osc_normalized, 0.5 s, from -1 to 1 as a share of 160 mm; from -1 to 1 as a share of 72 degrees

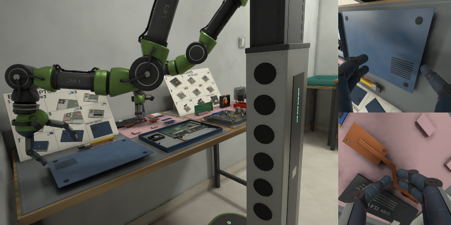R 580 44 33, -8 11 -99, -58 81 14, 11, tips 0 -15 146, 12 14 146, -12 13 147. L 367 556 98, -9 -47 -88, 15 87 -48, 96, tips 0 57 145, 12 -56 146, -12 -55 146. Base. Camera -351 770 343, 68 -69 -24, -73 -68 -9

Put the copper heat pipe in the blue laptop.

[0.000, 0.000, 0.000, 0.000, 0.000, 0.000, 1.00, 0.000, 0.059, 0.000, 0.000, -0.047, 0.000, 0.000, -0.056, 0.003, 0.000, 0.000, 0.000, 0.000, 0.000, 0.000, -0.52, 0.000, 0.000, 0.000, 0.000, 0.000, 0.000, 0.000, 0.000, 0.000, 0.000, 0.000, 0.000]
